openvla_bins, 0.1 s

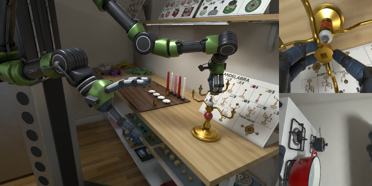R 0 39 440, 90 28 -34, 13 -91 -40, 126, tips 0 -75 146, 12 74 147, -12 74 147. L 355 -11 845, 3 94 33, -2 -33 94, 20, tips 0 19 144, 12 -18 146, -12 -19 146. Base. Camera 535, 0 -93 -36

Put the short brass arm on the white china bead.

128 128 128 128 128 128 255 128 128 128 128 128 128 128 128 128 127 129 128 128 128 128 11 128 128 128 128 128 128 128 128 128 128 128 128
